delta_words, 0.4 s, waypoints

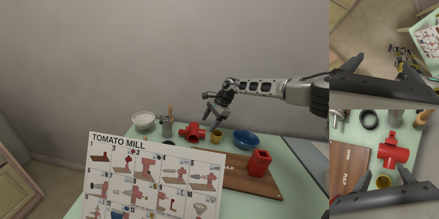R 214 387 529, -31 95 5, -19 -11 98, 73. L -469 -27 -66, 0 100 0, 89 0 45, 110. Base. Head -27 30. Camera 504, 0 50 86, 100 0 0

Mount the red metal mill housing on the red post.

R right 8 down 29 away 20 tipnear 6 cw 24 tipright 2 L right 0 B500500500 E501500
